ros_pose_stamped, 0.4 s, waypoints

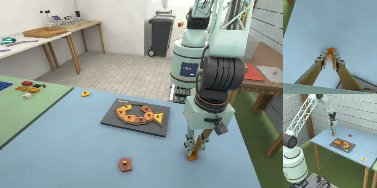R 849 19 35, 0 0 -100, 31 -95 0, 20. Base. Camera 1227 -91 546, -79 -22 -58, -26 97 -1
pose: {position: {x: 0.8493, y: 0.0191, z: 0.0346}, orientation: {x: -0.988, y: -0.156, z: 0.002, w: 0.000}}
gripper: {position: 0.0202}
base: {forward: 0.0000, left: 0.0000, turn_left: 0.000}

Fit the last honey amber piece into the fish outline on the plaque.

pose: {position: {x: 0.8497, y: 0.0181, z: 0.0372}, orientation: {x: -0.988, y: -0.154, z: 0.002, w: 0.000}}
gripper: {position: 0.0078}
base: {forward: -0.0001, left: 0.0000, turn_left: 0.000}
